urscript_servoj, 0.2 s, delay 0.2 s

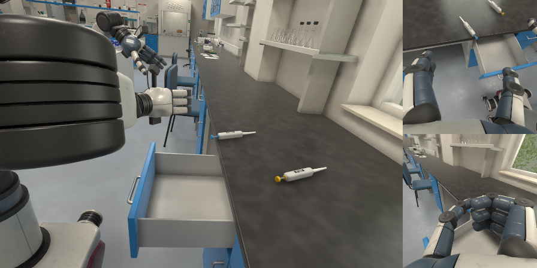R joints 119 17 69 125 -7 56 14, 539 159 1059, 64 77 -9, 77 -62 17, 0, tips 0 0 145, 23 11 108, 0 11 108, -23 11 108. L joints 152 116 87 139 99 83 -78, 414 414 1093, 72 -22 -65, -29 -96 1, 126, tips 0 76 145, 23 -74 147, 0 -74 147, -23 -102 130. Torso joints 142. Camera 541 -482 1257, 9 89 -44, 99 -6 9
servoj([2.0710, 0.2880, 1.1971, 2.1857, -0.1247, 0.9784, 0.2360]) # right
rq_move(255) # right
set_thumb([0.000, 0.000, 0.145]) # right
set_index([0.023, 0.011, 0.108]) # right
set_middle([0.000, 0.011, 0.108]) # right
set_ring([-0.023, 0.011, 0.108]) # right
servoj([2.6517, 2.0192, 1.5109, 2.4263, 1.7334, 1.4463, -1.3685]) # left
rq_move(0) # left
set_thumb([0.000, 0.076, 0.145]) # left
set_index([0.023, -0.074, 0.147]) # left
set_middle([0.000, -0.074, 0.147]) # left
set_ring([-0.023, -0.102, 0.130]) # left
set_torso([0.142])

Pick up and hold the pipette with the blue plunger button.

servoj([1.9686, 0.1821, 1.2677, 2.1559, 0.0623, 1.1844, -0.0196]) # right
set_thumb([0.000, -0.001, 0.144]) # right
servoj([2.6530, 2.0199, 1.5122, 2.4268, 1.7356, 1.4465, -1.3688]) # left
set_ring([-0.023, -0.103, 0.129]) # left
